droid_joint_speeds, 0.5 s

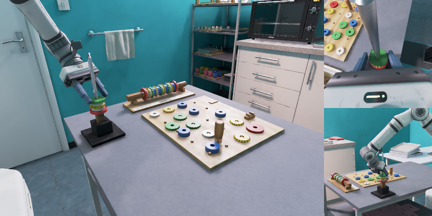R joints -57 36 98 -34 80 -35, 414 321 146, 23 -67 -71, -94 -33 0, 56. Torso joints 443. Base. Camera 227 -328 389, 51 75 -42, 81 -58 -4

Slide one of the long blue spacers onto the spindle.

[-0.05, 0.03, -0.09, 0.03, 0.07, 0.00, 0.44, 0.000, 0.000, 0.000, 0.000]
